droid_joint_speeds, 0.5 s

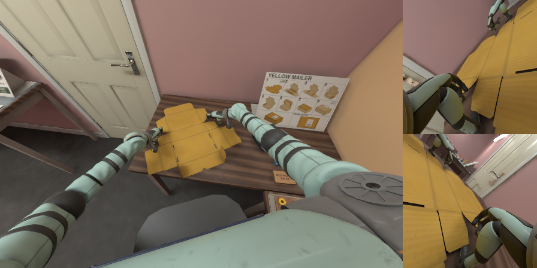R joints 45 25 -26 33 107 -49 -62, 609 -228 805, 17 16 -97, 68 70 23, 30, tips 9 10 91, 13 68 91, 5 36 63. L joints 36 26 -46 68 40 -32 22, 565 103 805, 20 -12 -97, -84 49 -24, 30, tips 10 -10 91, 13 -68 91, 5 -37 63. Torso joints 334. Base. Head -14 52. Camera 87 -18 1454, 56 -15 -81, -24 -97 1

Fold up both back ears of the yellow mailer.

[-0.20, 0.22, -0.27, 0.75, -0.44, 0.26, 0.80, 0.65, 0.005, 0.003, -0.001, 0.000, 0.000, 0.000, 0.000, 0.000, 0.000, 0.09, 0.17, -0.10, 0.11, 0.31, -0.01, -0.14, 0.65, 0.005, -0.001, -0.001, 0.000, 0.000, 0.000, 0.000, 0.000, 0.000, 0.000, 0.000, 0.000, 0.000, 0.00, 0.00]
